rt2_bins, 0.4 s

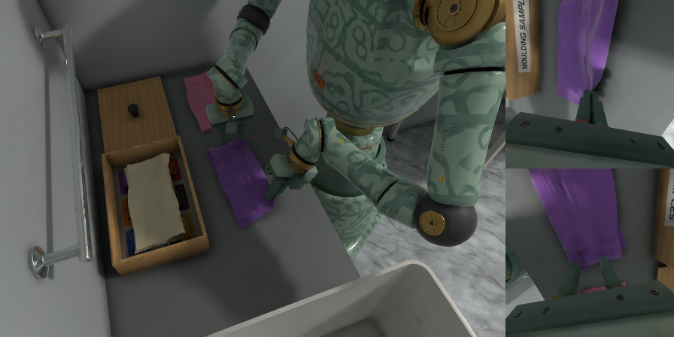R 369 -38 48, 0 0 -100, 100 -4 0, 37. L 332 157 28, 49 -1 -87, -87 4 -49, 2. Base. Camera 540 583 782, -21 -55 -81, -94 35 -1

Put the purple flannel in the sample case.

0 103 141 120 128 121 128 161 128 128 128 128 128 128 255 128 128 128
